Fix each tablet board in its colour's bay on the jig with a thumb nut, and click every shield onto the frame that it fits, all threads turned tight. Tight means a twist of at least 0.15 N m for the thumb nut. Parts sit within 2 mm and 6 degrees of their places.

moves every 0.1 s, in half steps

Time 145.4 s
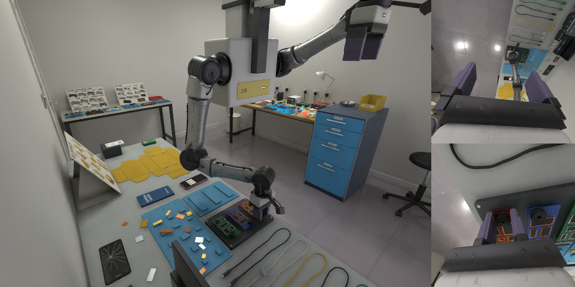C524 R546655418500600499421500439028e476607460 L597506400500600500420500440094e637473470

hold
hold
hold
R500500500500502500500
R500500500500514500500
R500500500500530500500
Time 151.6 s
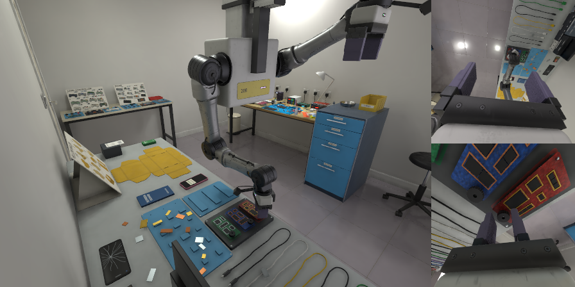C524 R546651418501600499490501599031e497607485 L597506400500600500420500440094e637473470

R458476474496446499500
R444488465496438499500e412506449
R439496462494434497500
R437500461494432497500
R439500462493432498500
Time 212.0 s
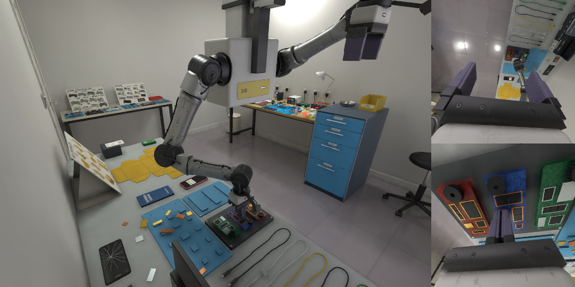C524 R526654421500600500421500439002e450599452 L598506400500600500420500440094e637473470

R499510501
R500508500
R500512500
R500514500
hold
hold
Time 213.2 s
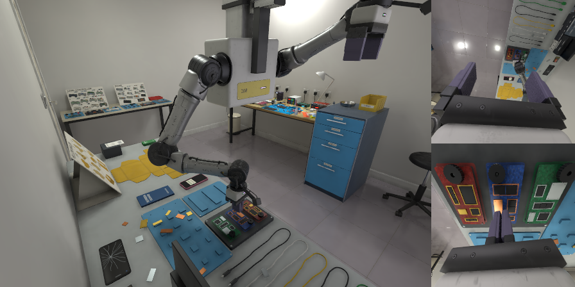C524 R520648422500600499437499423002e443594447 L598506400500600500420500440094e637473470

R412492515501436499500
R408500517501436499500
R408500514500434500500
R409500515501434501500
R409500515501434501500
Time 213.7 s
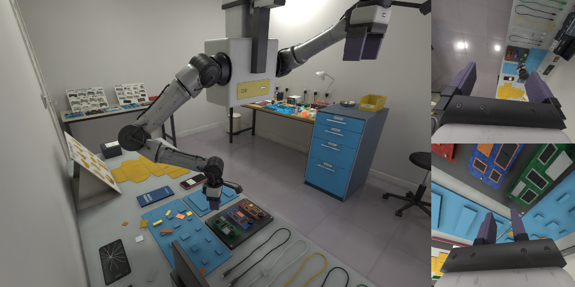C524 R497647426500600500491500400030e422571437 L597506400500600500420500440094e637473470

R408500517500436500500
R409500515500436500500
R421506513500440500500
R436516509500446500500
R465526506500460500500
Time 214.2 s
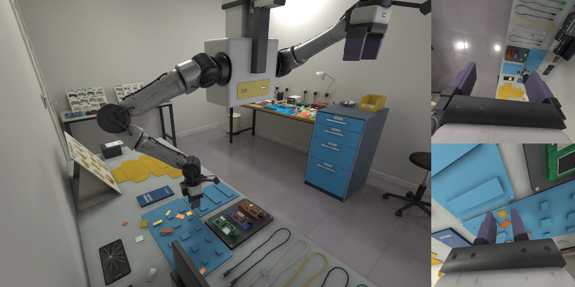C524 R475649430500600499545499411030e413550427 L597506400500600500420500440094e637473470

R486530505500474500500
R499522501500488500500
hold
hold
hold
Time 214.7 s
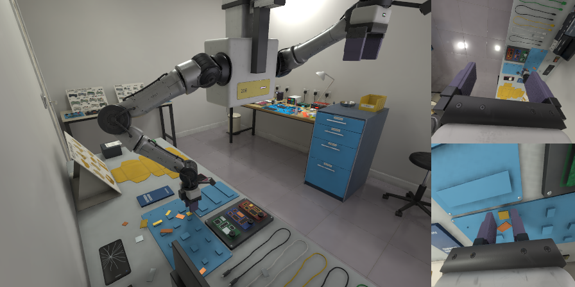C524 R473653430500600499555499417030e414551427 L597506400500600500420500440094e637473470

hold
hold
hold
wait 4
R501518501503500500500
R503536503
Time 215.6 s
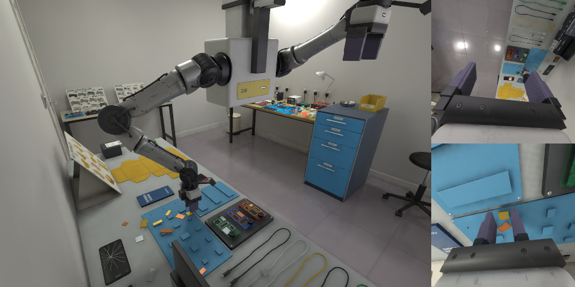C524 R473654430500600500555500417030e414552427 L597506400500600500420500440094e637473470

R501536504
R500526503
R499514499
hold
hold
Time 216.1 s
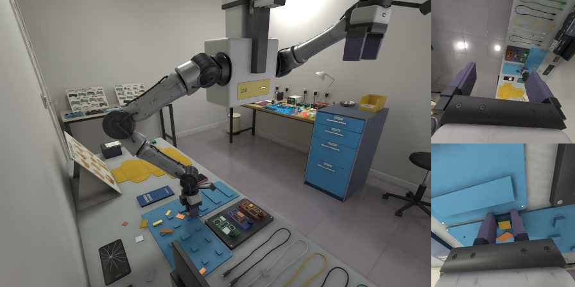C524 R474660431500600500555500417029e415557430 L597506400500600500420500440094e637473470

R500502500500500500482
hold
hold
hold
hold
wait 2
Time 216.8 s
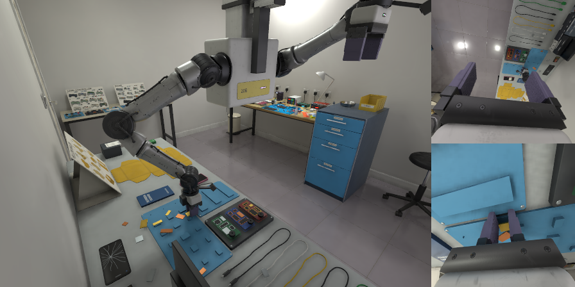C524 R474660430500600500555500417021e415557430 L597506400500600500420500440094e637473470

hold
hold
R500498503
R500480503
R504458501500498500500
R524442499
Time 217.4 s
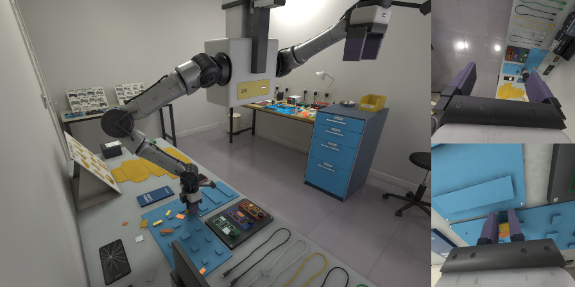C524 R474656431500600500556500417021e414554428 L597506400500600500420500440094e637473470

R551440501500498500500
R585460505
R609484506500496500500
R621500508
R623502507
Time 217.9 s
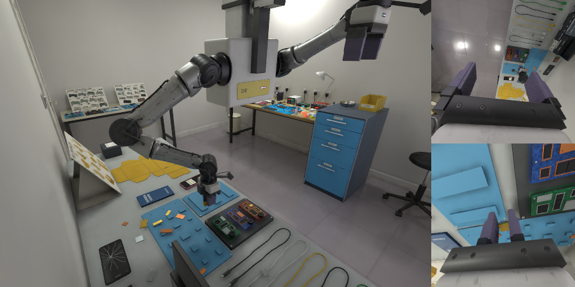C524 R496647432500600500558500418021e422567430 L597506400500600500420500440094e637473470

R622500505500498500500
R622500505500496500500
R619500505500496500500
R612502506
R590506505499498499500
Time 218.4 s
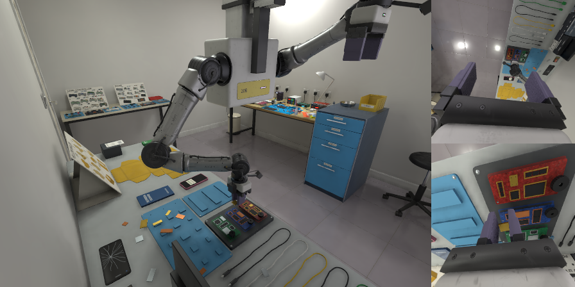C524 R527648433500600500560501420021e446591433 L597506400500600500420500440094e637473470

R568514504499498499500
R535524502
R513530502500498500500
R500522500
hold
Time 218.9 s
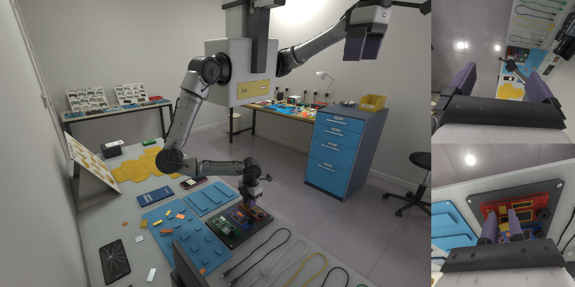C524 R536653434500600500561500421021e455596434 L597506400500600500420500440094e637473470

hold
R500500500
hold
hold
hold
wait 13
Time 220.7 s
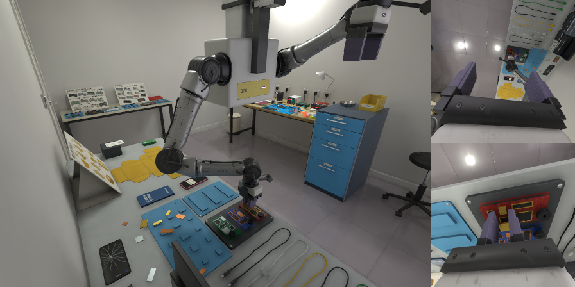C524 R536653434500600500561500421021e455596435 L597506400500600500420500440094e637473470

R504504501494502497500
R506508503489504494500
R504510504490504496500
R503508503496502499510
R501504499500502500505
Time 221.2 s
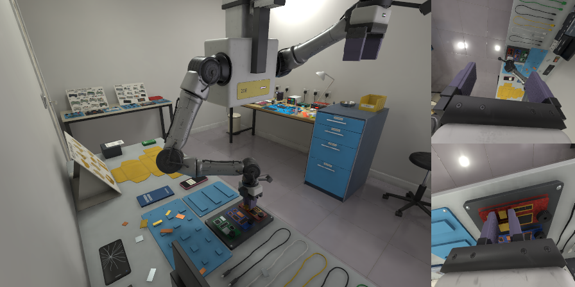C524 R537655434503600494559494420021e455597437 L597506400500600500420500440094e637473470

R501502499500500500500
hold
hold
hold
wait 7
R499500499
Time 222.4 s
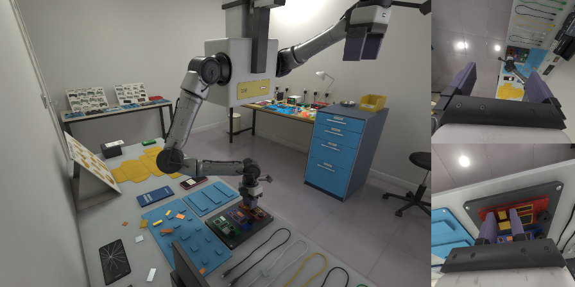C524 R537655434502600494559494420026e455597437 L597506400500600500420500440094e637473470

R499494499
R500490500
R500492500
R501496501
hold
R500500500500500500480
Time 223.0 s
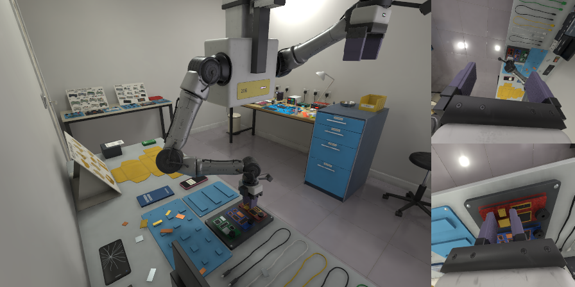C524 R537654434503600494559494420026e455596436 L597506400500600500420500440094e637473470

R500500500
hold
hold
hold
hold
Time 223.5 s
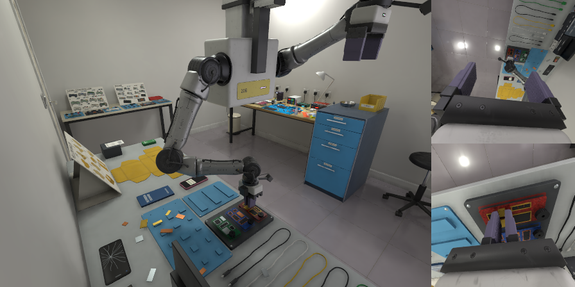C524 R537654434502600494559494420006e455596436 L597506400500600500420500440094e637473470

hold
hold
R499500499
R492500494504500501500
R483500488508498503500
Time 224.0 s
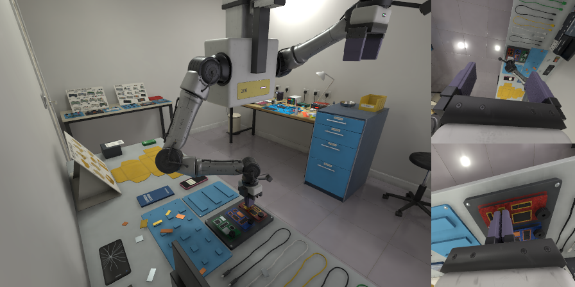C524 R536654433502600496559496419002e455596436 L597506400500600500420500440094e637473470

R482502484508496503500
R485502487507498502500
R490506493504498501500
R496508499
R500510500
